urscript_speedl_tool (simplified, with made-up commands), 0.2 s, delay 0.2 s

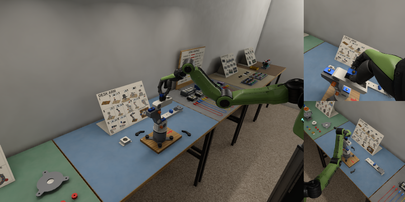R 96 466 994, -17 97 -17, -71 0 70, 15, tips 16 32 124, 23 62 125, 7 62 125, -10 43 56. Base. Camera 826, 3 46 89, 100 -6 0

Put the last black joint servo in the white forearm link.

speedl(in_tool([-0.003, -0.002, 0.013, -0.03, 0.00, -0.01]), a=5)
rq_move(254)
set_thumb([0.000, 0.000, 0.000])
set_index([0.000, 0.000, 0.000])
set_middle([0.000, 0.000, 0.000])
set_ring([0.000, 0.000, 0.000])
set_base([0.000, 0.000, 0.00])
